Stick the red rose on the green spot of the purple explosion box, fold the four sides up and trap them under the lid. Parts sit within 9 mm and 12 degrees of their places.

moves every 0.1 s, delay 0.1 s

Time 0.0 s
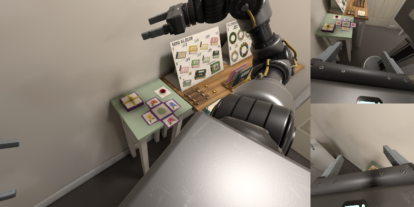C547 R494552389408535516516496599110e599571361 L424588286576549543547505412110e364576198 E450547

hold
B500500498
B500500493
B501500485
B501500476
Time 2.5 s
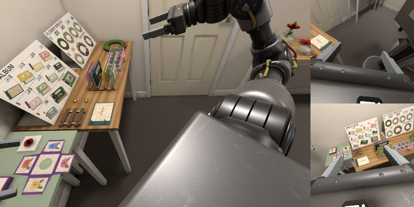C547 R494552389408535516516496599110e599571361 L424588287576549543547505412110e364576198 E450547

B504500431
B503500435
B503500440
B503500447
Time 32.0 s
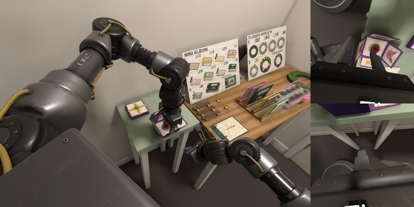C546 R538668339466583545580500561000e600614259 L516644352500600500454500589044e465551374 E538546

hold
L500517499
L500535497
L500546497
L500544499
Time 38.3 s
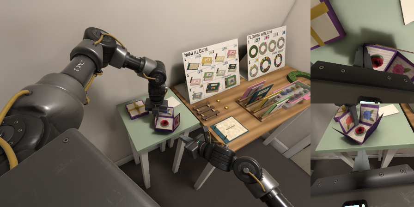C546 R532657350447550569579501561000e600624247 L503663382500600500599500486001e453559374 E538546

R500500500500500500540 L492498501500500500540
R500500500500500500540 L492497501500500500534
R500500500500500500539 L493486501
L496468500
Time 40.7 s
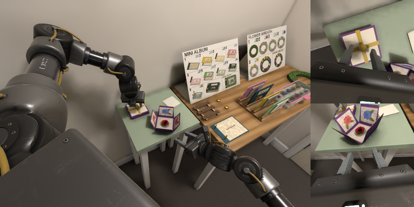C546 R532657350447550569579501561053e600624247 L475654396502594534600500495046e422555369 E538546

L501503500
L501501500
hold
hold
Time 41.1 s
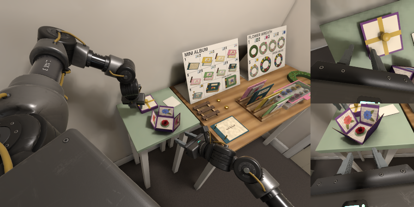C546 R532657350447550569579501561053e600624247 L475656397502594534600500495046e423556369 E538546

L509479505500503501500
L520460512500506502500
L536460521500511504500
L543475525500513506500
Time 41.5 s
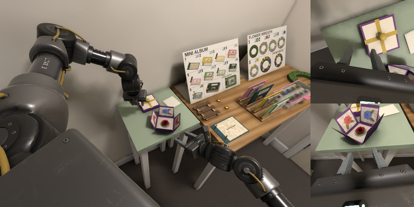C546 R532657350447550569579500561053e600624247 L480647400502594534600501490046e428551371 E538546

L533489519500510504500
L514497508
L500500501
hold
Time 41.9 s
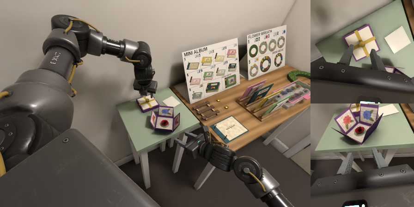C546 R532657350447550569579501561053e599624247 L490643406501594534598506479046e435549372 E538546

hold
L501511502
L501522505
L500528506
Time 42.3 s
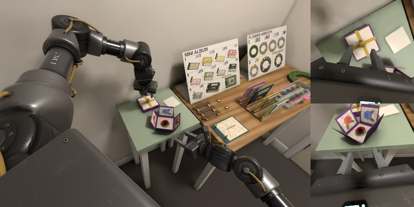C546 R532657350447550569579501561053e600624247 L490645407501594534598506479046e437552373 E538546

R500500500 L500526506
L500520504
R500500500 L500513503
L499506501
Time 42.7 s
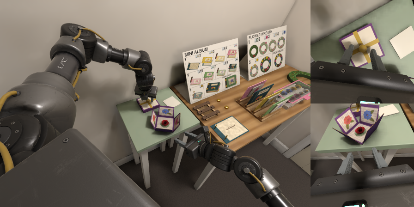C546 R532657350447550569579501561053e600624247 L490655409501594534598506479046e439557373 E538546

L500502501
hold
hold
R501500499
L500500499500500500460
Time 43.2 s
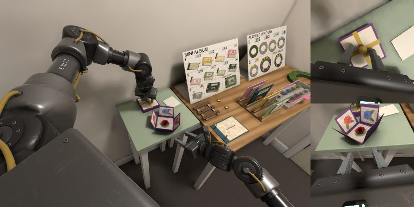C546 R532657350447550569579501561053e600624247 L490656409502594534598506479046e439557373 E538546

L500500499500500500460
L500500500500500500460
L500499500500500500460
L500499500500500500472
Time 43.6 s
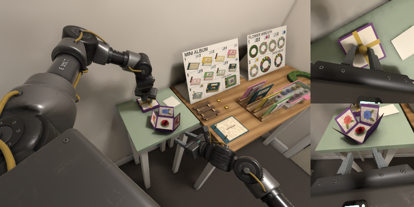C546 R532657350447550569579501561053e600624247 L490656409502594534598506479022e439557373 E538546

hold
R500499500 L500491499
L501475499500501500500
R498499502 L504459495499504499500
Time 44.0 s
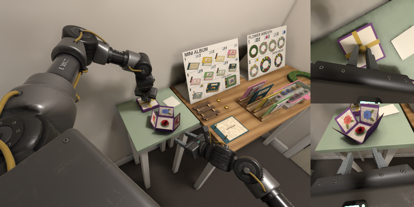C546 R532657350447550569579501561053e600624247 L490655409502594534598506479020e439556373 E538546

R496500505 L508450488497508498500
R493500508 L514453477494514495500e483474495
R492500510 L521463467491521493500
R491500511500500499500 L525476460490526490500
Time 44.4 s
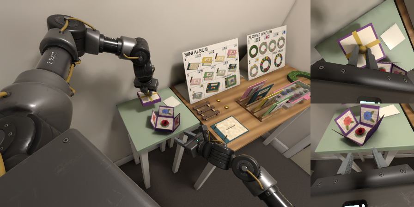C546 R531657352447550569579501561053e598624249 L493638405508595530595502469020e433548372 E538546

R491500511 L527487457491528488500
R491500511 L526496459493527487500
R492500509 L522505466495522489500
R495500506 L515508476496515492500
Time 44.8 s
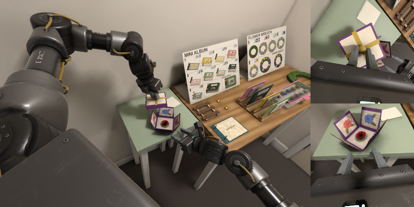C546 R527658356447550569579500561053e595623253 L503631389529595513578484439020e425547370 E538546

L508505488498508495500
R499500501
R500500500 L500500499
hold
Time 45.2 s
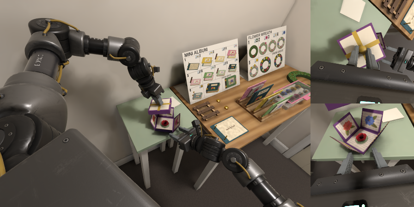C546 R526658358447550569579500561053e593622255 L507633383538592505567477429020e423550369 E538546

hold
L501500500
R500500501 L501505501500500501500
R499499503500501500500 L500513502499500501500
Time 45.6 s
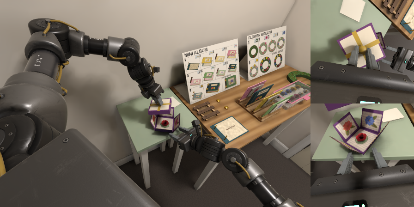C546 R526658358447550569579500561053e593622255 L507634383538592505567477429020e423550369 E538546

R498499505 L499518502
R498500504 L499515502
R497500503 L501509498e504500501
R497500504 L506503492e508497502
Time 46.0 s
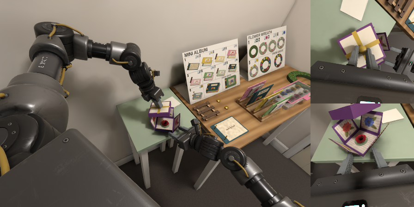C546 R525658359448550569580500560053e592622256 L507640384537593504567476430020e424553370 E538546

R496499505 L510499487e507499502
R496499506 L511498484e508500502
R496500505 L510498485
R496499506 L510497487
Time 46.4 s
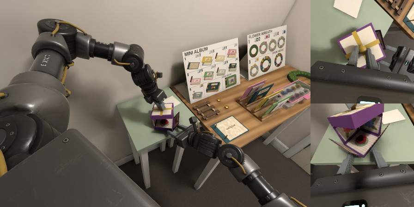C546 R523656361448550569580500560053e590621258 L510638379537593505567477430020e427551371 E538546

R496500504 L510499487
R496500504 L509499488
R497500504 L508500490
R498500503 L506500492
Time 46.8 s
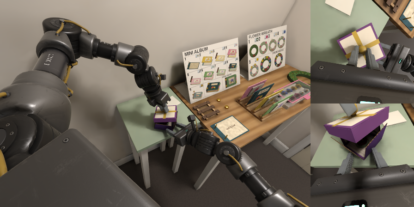C546 R522656363448550569580500560053e589620260 L514638374537593505567477430020e430550371 E538546

R499500502 L504501494502501502500
L503502496506501505500
L503504497510500507500
L503506497511500509500
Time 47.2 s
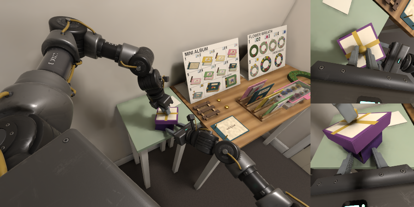C546 R522656364448550569580500560053e588620261 L515639372533594509567483428020e435550372 E538546

L502506497512500509500
L501506498512500509500
R500499498 L499505500509500507500
R503499494 L497504503505500504500
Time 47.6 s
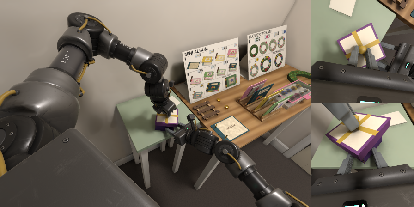C546 R521656364448550569580500560053e588620260 L516641371521594525568504427020e450548374 E538546

R506500491 L495503506
R509501489 L496503506
R510500487 L497503504
R513500484e511503484 L499504501
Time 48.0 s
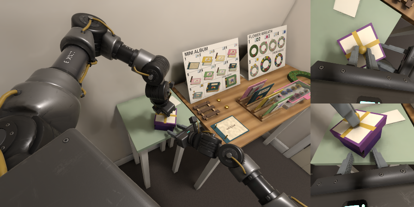C546 R525656360448550569580500560053e592621257 L514643373520594527568506427020e450549374 E538546

R513500483 L500505500
R513500484 L500505500
R509501486
R507500491
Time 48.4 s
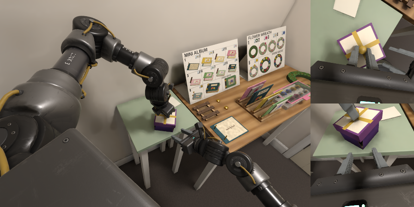C546 R529658354448550569580500560053e596624251 L514645374521594527568506427020e449551375 E538546

R504500495 L500503500
R502500499 L500501500
L499500500
hold
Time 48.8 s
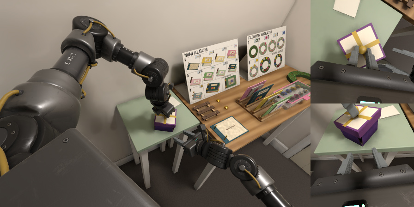C546 R530658352448550569580500560053e598624249 L514645374520594527568506427020e450550374 E538546

hold
hold
R499500500 L500500500500500500522
hold
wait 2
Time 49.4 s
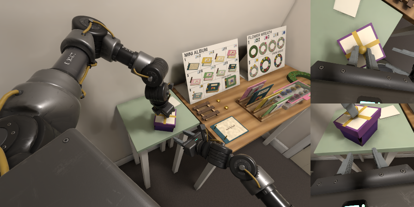C546 R530658352448550569580500560053e598624249 L514645374520594527568506427028e449550374 E538546

hold
hold
R502494498499500499500 L498487495498500501500
R504483495496500497500 L493463487496500503500
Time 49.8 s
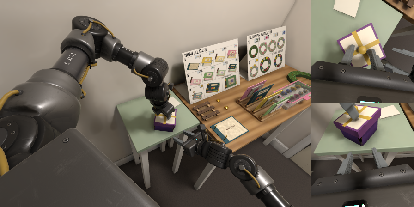C546 R530658352448550569580500560053e598624249 L514645374520594527568506427042e449550374 E538546

R506474493493500495500 L485448474492500506500
R506470492492500494500 L475450459487500510500e496458493
R505477494493500494500 L475466460488500510500e498469494
R502488497 L485484477493500507500e503482496
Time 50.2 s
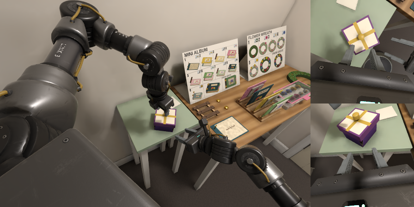C546 R532648350452559565580500560053e602616255 L507627363512598515568503427042e447535372 E538546

hold
hold
L499500500
hold
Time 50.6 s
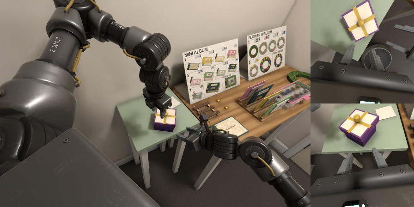C546 R533646349453562563580500560053e602615256 L505625359508599511568503426042e447534371 E538546

L500500499
L501500500
hold
hold
